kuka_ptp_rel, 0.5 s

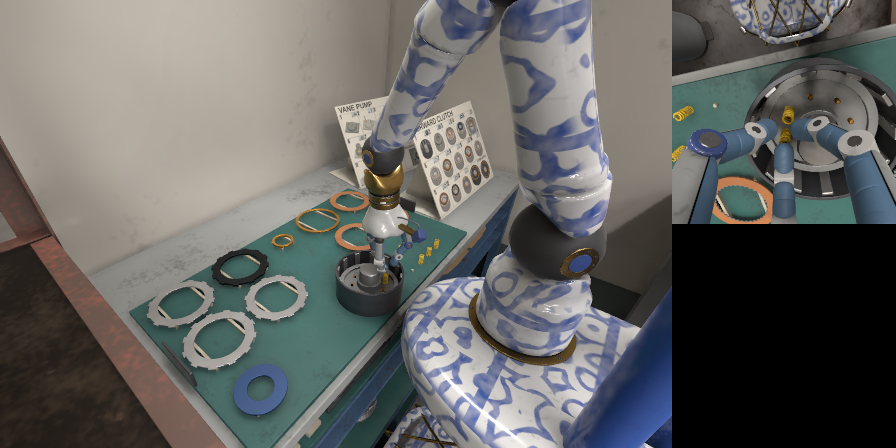R joints -45 16 -48 140 14 33 -62, 332 -18 94, -6 -8 -100, 67 74 -10, 15, tips 0 -15 147, 13 8 147, -13 8 147. Torso joints 509. Base. Camera 40 482 562, 55 -63 -54, -76 -65 -1

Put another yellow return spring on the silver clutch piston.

PTP_REL {A1 9.80, A2 2.98, A3 -3.85, A4 -3.79, A5 7.90, A6 2.28, A7 -1.74}
GRIP(15.0)
